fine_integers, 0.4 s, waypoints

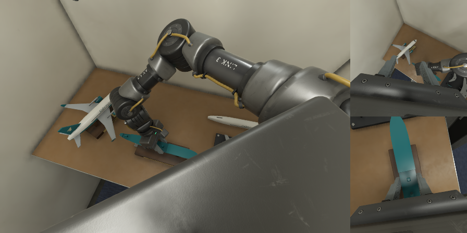R 347 -82 82, -35 -24 -91, -74 67 11, 40. L 485 17 637, 50 5 -87, -37 -89 -26, 62. Base. Head -26 61. Camera 110 -29 765, 44 -21 -87, -44 -90 0
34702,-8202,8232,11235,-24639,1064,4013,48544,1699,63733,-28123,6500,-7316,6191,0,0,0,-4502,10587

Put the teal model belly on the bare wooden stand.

34628,-8158,8202,11230,-24633,1071,5613,48492,1717,63755,-28121,6500,-7323,6191,33,0,-3,-4499,10587
